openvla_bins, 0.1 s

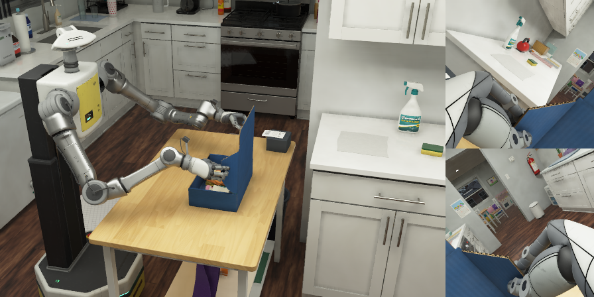R 10 86 2102, 80 12 58, 50 39 -77, 0, tips 17 41 135, 25 56 136, 6 56 135, -12 54 131. L 112 -85 2440, 46 70 -54, -87 23 -44, 0, tips 17 -40 134, 25 -56 135, 7 -55 135, -12 -54 131. Base. Camera 1245, 0 -89 -45

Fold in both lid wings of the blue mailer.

128 128 128 128 128 128 1 128 128 128 128 128 128 128 128 128 128 128 128 128 128 128 128 128 128 0 128 128 128 128 128 128 128 128 128 128 128 128 128 128 128
